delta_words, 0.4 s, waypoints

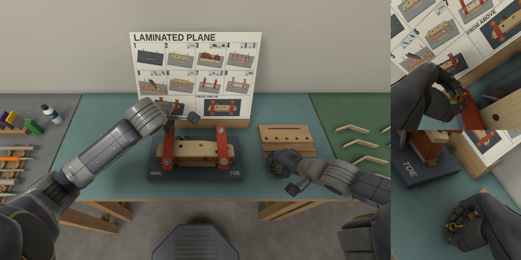R 282 651 246, 0 100 0, -43 0 90, 21, tips 15 29 125, 24 65 125, 6 65 125, -10 40 66, -22 39 59. L -90 539 359, 0 100 0, 0 0 -100, 11, tips 14 -31 124, 24 -56 126, 5 -58 125, -10 -43 56, -22 -42 51. Base. Head 0 57. Camera 667, 0 84 54, 100 0 0

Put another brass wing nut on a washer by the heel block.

R right 1 down 1 tipaway 0 close 21t499509500i500491500m500492500r500500500l500500500 L left 10 up 10 away 2 cw 4 open 17t501509500i501485499m500488500r500501502l500502504 B501500500
